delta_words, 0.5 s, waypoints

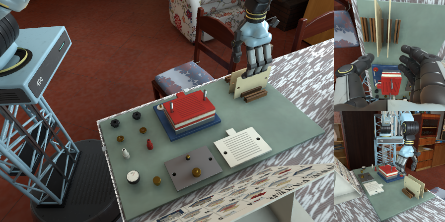R 243 529 704, -1 100 0, 38 1 -92, 69, tips 0 -54 176, 30 38 178, 0 39 178, -30 38 178. Base. Camera 709, -7 73 68, 100 9 0

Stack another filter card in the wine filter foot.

R right 75 away 34 tipaway 0 close 39t500521500i500481500m500481500r500481500 B500500500
